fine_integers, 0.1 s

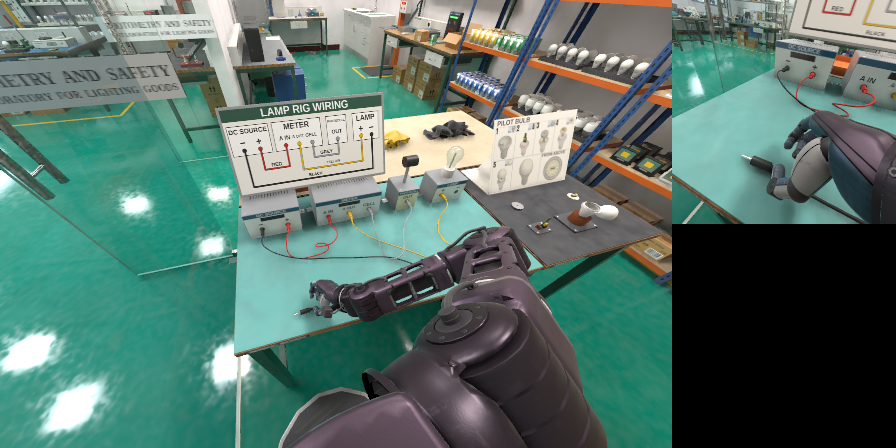R 365 -143 830, 14 52 -84, 97 -26 0, 12, tips 14 22 91, 14 57 91, 5 36 63, -8 34 55, -18 32 51. Base. Camera 115 -49 1438, 56 -39 -74, -57 -82 0
36477,-14263,83019,-21624,-16572,-6358,1233,1389,2202,9061,1431,5746,9116,520,3644,6267,-844,3431,5516,-1817,3245,5059,0,0,0

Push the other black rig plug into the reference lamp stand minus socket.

36920,-12672,80704,-21569,-16543,-6470,1264,1379,2197,9061,1429,5731,9118,522,3644,6312,-846,3420,5440,-1805,3244,5045,-3,4,1
